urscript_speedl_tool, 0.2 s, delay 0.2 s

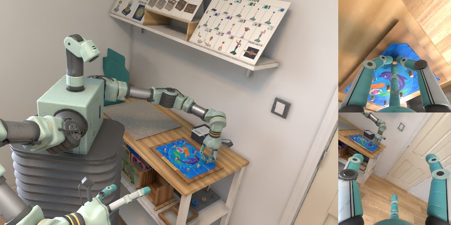R -36 566 558, 70 19 69, 70 -2 -71, 142, tips 0 -82 147, 71 41 147, -71 41 147. L 317 848 1203, -1 100 -2, 38 -1 -92, 12, tips 0 13 147, 12 -7 147, -13 -7 147. Base. Camera 1710, 6 44 89, 99 -12 0

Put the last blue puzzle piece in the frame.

speedl(in_tool([-0.001, 0.002, 0.000, 0.00, 0.00, 0.00]), a=5) # right
rq_move(0) # right
set_thumb([0.000, 0.000, 0.000]) # right
set_index([0.000, 0.000, 0.000]) # right
set_middle([0.000, 0.000, 0.000]) # right
speedl(in_tool([-0.035, -0.012, -0.145, -0.29, 0.63, 0.01]), a=5) # left
rq_move(155) # left
set_thumb([0.000, 0.070, 0.000]) # left
set_index([0.063, -0.037, 0.000]) # left
set_middle([-0.058, -0.032, 0.000]) # left
set_base([0.000, 0.000, 0.00])
